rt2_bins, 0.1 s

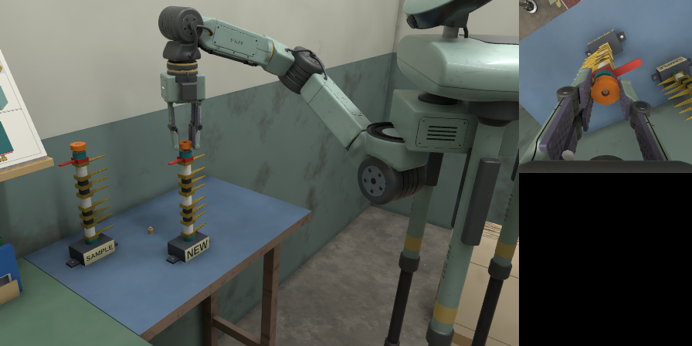R 688 4 291, 0 0 -100, 86 51 0, 29. Base. Camera 460 923 608, 6 -92 -39, -100 -8 3

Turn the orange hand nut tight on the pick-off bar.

0 128 128 128 128 128 86 216 128 128 128
